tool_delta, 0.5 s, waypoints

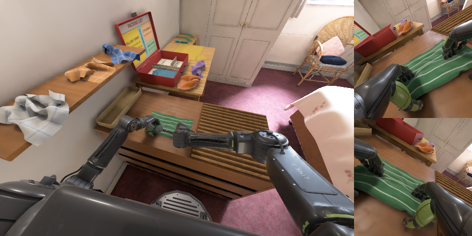R 2 606 374, -16 98 13, 30 -7 95, 66, tips 15 7 125, 21 87 126, 4 88 126, -12 88 122, -27 90 109. L -134 605 419, 21 98 2, -31 8 -95, 67, tips 15 -6 124, 21 -88 125, 4 -88 125, -12 -88 122, -27 -89 109. Base. Head 12 50. Camera 1314, 0 77 64, 100 0 0

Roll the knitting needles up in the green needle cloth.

R500503499500500500491t500507500i500497500m500498500r500495500l500495500 L500497500500500500490t500492500i500505500m500503500r500508500l500507500 B500500500 E499500
